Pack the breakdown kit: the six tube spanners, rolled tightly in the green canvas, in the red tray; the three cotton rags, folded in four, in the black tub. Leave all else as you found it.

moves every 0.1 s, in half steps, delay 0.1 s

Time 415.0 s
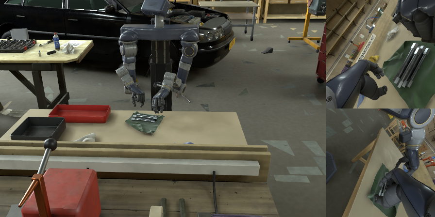C525 R459723723492597475596500471015t515526625i515568625m506543574r490540566l478539560e442722797 L494719691505590456565531570027t515474624i524432625m506432625r490459566l479461560e534721791

L507500525491516492500
L507496525491518492500
L505492524493518493500
L502492524493518493500e579490470
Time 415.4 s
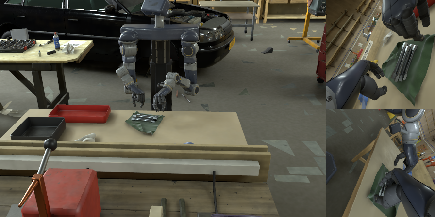C525 R459723723492597475596500471015t515526625i515568625m506543574r490540566l478539560e442722797 L495718696504586450575531559027t515474624i524432625m506432625r490459566l479461560e556722786

L500490524494518495500e578484466
L498490523494518495500e573480462
L499490521494516495500e565478462
L499492521497516494500e555478464
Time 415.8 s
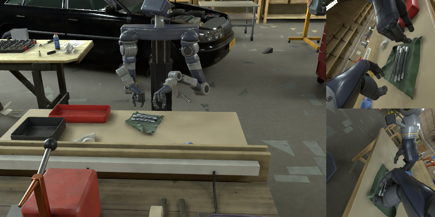C525 R459723723492597475596500471015t515526625i515568625m506543574r490540566l478539560e442722797 L495716701501584445584529546027t515474624i524432625m506432625r490459566l479461560e572718778

L498492520497514494500e547476464
L498492517497512494500e541476467
L498492514497510497500e534478472
L499494513497508497500e526482478
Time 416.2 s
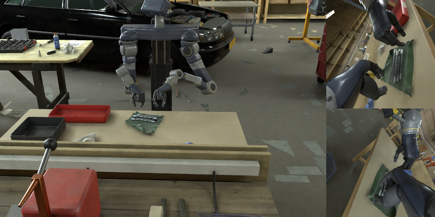C525 R459723723492597475596500471015t515526625i515568625m506543574r490540566l478539560e442722797 L494714704499582443588528538027t515474624i524432625m506432625r490459566l479461560e581713771

L498496511500508497500e519486482
L498496509e512488487
L500498506499502499500e507492493
hold
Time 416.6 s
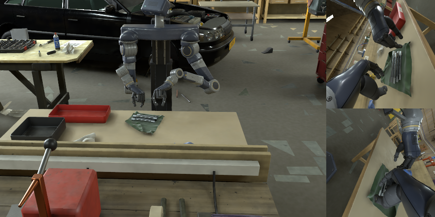C525 R459723723492597475596500471015t515526625i515568625m506543574r490540566l478539560e442722797 L494714706498582443590526535027t515474624i524432625m506432625r490459566l479461560e584710768

L501498501500500500500
L500498500
hold
hold
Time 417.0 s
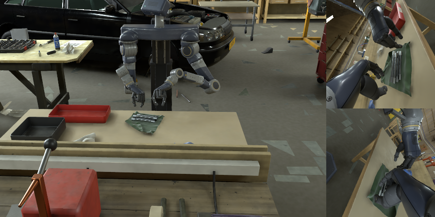C525 R459723723492597475596500471015t515526625i515568625m506543574r490540566l478539560e442722797 L494714705498582443590526535027t515474624i524432625m506432625r490459566l479461560e584710768

L502504504504506498500
L502506504510514495500
L502508504512518492500
L502510504514522491500
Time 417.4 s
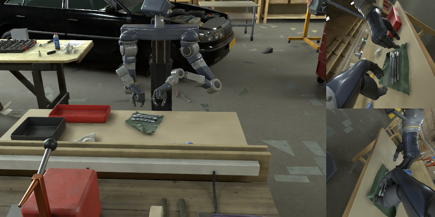C525 R459723723492597475596500471015t515526625i515568625m506543574r490540566l478539560e442722797 L494715706496586449594521528027t515474624i524432625m506432625r490459566l479461560e587707763

L503510506515524492500
L502508507517524494500
L500510506515524492500
L502510504515524492500
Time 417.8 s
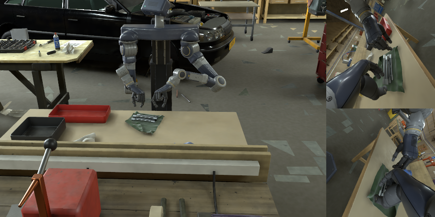C525 R459723723492597475596500471015t515526625i515568625m506543574r490540566l478539560e442722797 L494718707493592461599512510027t515474624i524432625m506432625r490459566l479461560e592698753

L502510504517524491500
L500510506517524491500
L500512506517524494500
L500512506517524494500
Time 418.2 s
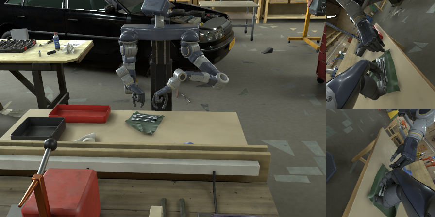C525 R459723723492597475596500471015t515526625i515568625m506543574r490540566l478539560e442722797 L494721708493596473600506495027t515474624i524432625m506432625r490459566l479461560e594691745

L502510507517522491500
L500510506517522491500
L500510506515522492500
L499510504512520492500
